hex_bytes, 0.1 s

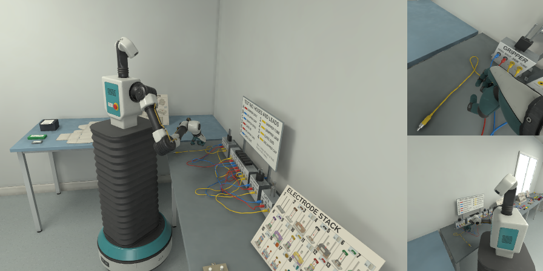R -29 764 1739, -34 90 25, 80 14 58, 12, tips 17 28 106, 17 66 108, 6 43 74, -10 40 66, -21 39 59. Base. Camera 846, 1 37 93, 100 -4 0

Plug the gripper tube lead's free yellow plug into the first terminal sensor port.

87E7BB85B88B7D7656E08800800800800800800800800800800800800800800800800800800
